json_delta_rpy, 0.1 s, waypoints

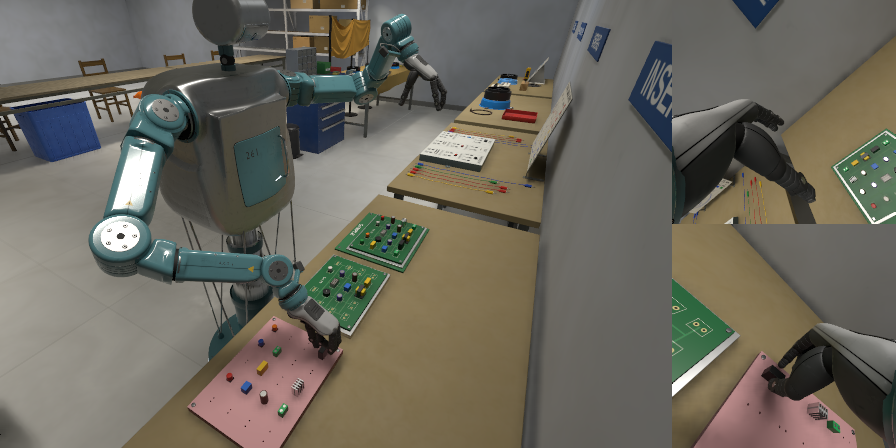R 493 -280 31, 3 0 -100, 100 -1 3, 11, tips 15 29 124, 15 65 125, 6 44 74. L 471 349 448, 0 0 -100, -100 0 0, 96, tips 15 12 123, 21 -106 124, 4 -106 125. Base. Camera 754 -714 682, -40 75 -53, 88 48 1

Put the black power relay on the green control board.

{"right": {"position": {"x": 0.0, "y": 0.0, "z": -8.0}, "rotation": {"roll": -0.1, "pitch": -0.1, "yaw": -0.1}, "grip": 0.07, "thumb": {"thumb_x": 0.0, "thumb_y": 5.0, "thumb_z": 0.0}, "index": {"index_x": 0.0, "index_y": -4.0, "index_z": 0.0}, "middle": {"middle_x": -0.1, "middle_y": 0.3, "middle_z": -0.8}}, "left": {"position": {"x": -0.3, "y": 0.6, "z": -0.6}, "rotation": {"roll": 0.0, "pitch": 0.2, "yaw": 0.0}}, "base": {"forward": -0.1, "left": -0.4, "turn_left": 0.0}}
